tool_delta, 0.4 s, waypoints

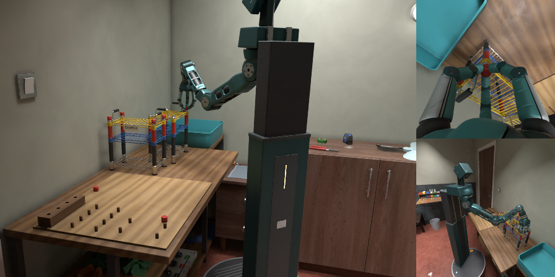R -116 329 2054, -2 100 2, 1 2 -100, 14, tips 0 -14 151, 13 7 150, -15 8 151. Base. Camera 603, 0 24 97, 100 -2 0

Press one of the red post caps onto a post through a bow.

R499500497497502500503t500498500i501500500m498501500 B500500500
